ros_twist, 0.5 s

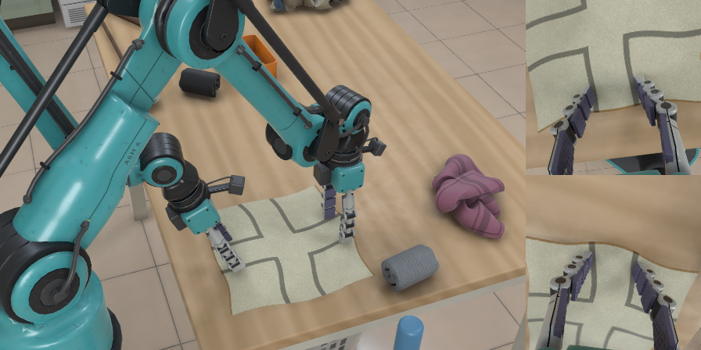R 540 -398 19, 0 0 -100, -69 -72 0, 60. L 390 -249 24, 28 -27 -92, -69 -72 0, 60. Camera -363 -686 937, 68 33 -65, 43 -90 -1

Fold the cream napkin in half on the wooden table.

right_twist: {linear: {x: 0.001, y: 0.000, z: -0.001}, angular: {x: 0.00, y: 0.00, z: 0.00}}
right_gripper: {position: 0.059}
left_twist: {linear: {x: 0.000, y: 0.000, z: -0.006}, angular: {x: 0.00, y: 0.00, z: 0.00}}
left_gripper: {position: 0.060}
